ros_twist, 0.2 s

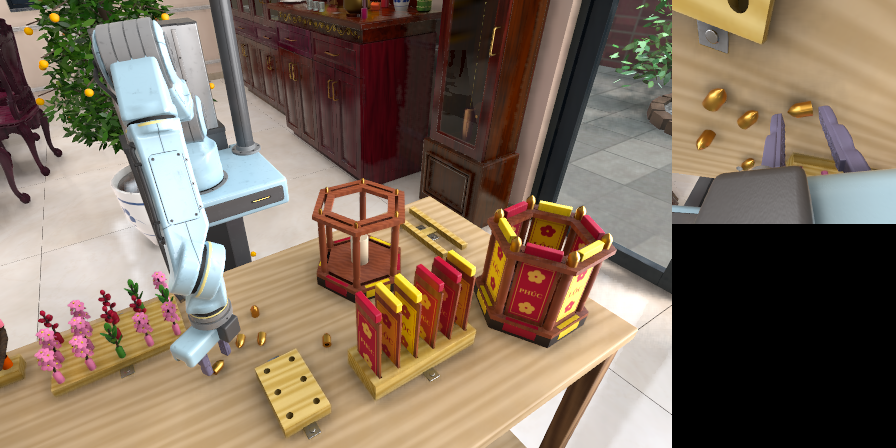R 588 -103 31, 0 0 -100, 53 -85 0, 35. Camera 1103 -141 615, -72 39 -57, 50 87 -4

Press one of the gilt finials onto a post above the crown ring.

twist: {linear: {x: -0.004, y: 0.000, z: 0.038}, angular: {x: -0.07, y: 0.11, z: 0.31}}
gripper: {position: 0.035}
